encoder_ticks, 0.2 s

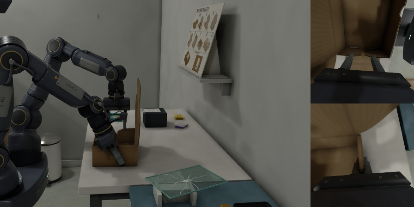R joints -28 21 -9 114 -47 32 52, 483 -120 24, 47 1 -88, 1 -100 0, 9. L joints -12 26 13 90 -25 74 -58, 461 116 82, 2 0 -100, -100 1 -2, 54. Torso joints 340. Base. Camera 505 -1268 496, 8 97 -22, 100 -8 3
1727,2290,1943,3346,1517,2415,2638,9,1916,2342,2197,3073,1758,2890,1389,54,340,0,0,2048

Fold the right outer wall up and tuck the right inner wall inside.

1729,2308,1924,3362,1487,2377,2665,9,1914,2332,2193,3053,1770,2922,1407,63,338,0,0,2048
